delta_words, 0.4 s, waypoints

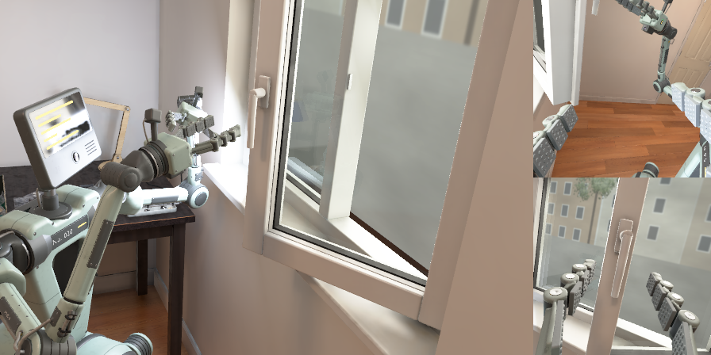R -68 334 1115, 67 -22 71, 73 0 -68, 70. L -155 464 1429, 18 14 -97, -87 -44 -22, 116. Camera 1722, 3 36 93, 100 -8 0

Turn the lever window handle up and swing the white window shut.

R right 26 down 23 away 26 tipnear 5 tipleft 5 close 29 L right 0
